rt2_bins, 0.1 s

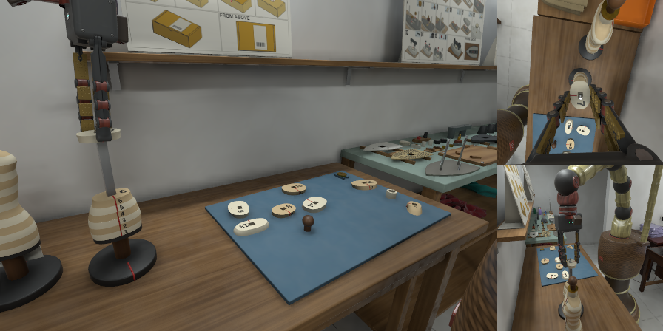R 619 429 273, 0 9 -100, 100 6 1, 41. Camera 148 473 355, 76 -55 -34, -58 -81 1

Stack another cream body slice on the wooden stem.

0 129 128 113 128 128 128 184
